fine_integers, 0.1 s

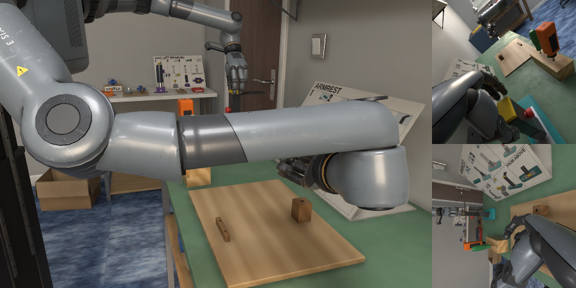R 536 -130 210, -70 70 14, 47 60 -65, 30, tips 17 14 108, 27 79 110, 6 44 75, -13 40 66. L 518 471 226, 1 -3 -100, -23 97 -4, 65, tips 17 -6 123, 27 -87 124, 6 -88 125, -13 -40 66. Camera 405 -678 400, 4 95 -32, 100 -4 -1
53614,-12982,21018,-9738,-10482,-635,3039,1722,1446,10821,2689,7886,10969,560,4383,7464,-1313,4044,6635,51775,47065,22633,-3558,31172,-555,6461,1696,-623,12343,2725,-8710,12440,560,-8758,12461,-1313,-4038,6625

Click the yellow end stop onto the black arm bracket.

53597,-13008,21024,-9737,-10483,-636,3048,1731,1439,10821,2697,7918,10980,560,4385,7476,-1336,4074,6624,51705,47280,24711,-3553,31164,-550,6462,1709,-566,12337,2750,-8679,12442,560,-8788,12466,-1335,-4068,6627
